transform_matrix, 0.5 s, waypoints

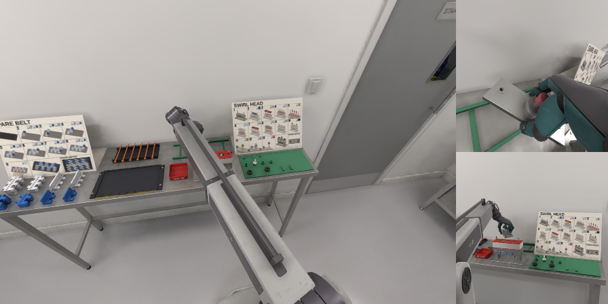R 893 167 127, 10 9 -99, 57 -82 -2, 49, tips 13 15 122, 23 80 123, 6 80 123, -8 29 64, -17 31 56. Base. Head -12 43. Camera 37 155 786, 72 -15 -68, -21 -98 0
matrix: 0.816 0.570 0.099 0.893 0.563 -0.821 0.093 0.167 0.134 -0.020 -0.991 0.127; gripper: 0.049; thumb: 0.013 0.015 0.122; index: 0.023 0.080 0.123; middle: 0.006 0.080 0.123; ring: -0.008 0.029 0.064; little: -0.017 0.031 0.056
base: 0.000 0.000 0.000
head: -0.210 0.750

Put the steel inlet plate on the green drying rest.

matrix: 0.842 0.529 0.106 0.908 0.523 -0.848 0.085 0.174 0.135 -0.016 -0.991 0.051; gripper: 0.035; thumb: 0.020 0.061 0.101; index: 0.022 0.056 0.119; middle: 0.005 0.053 0.114; ring: -0.009 0.029 0.062; little: -0.016 0.031 0.058
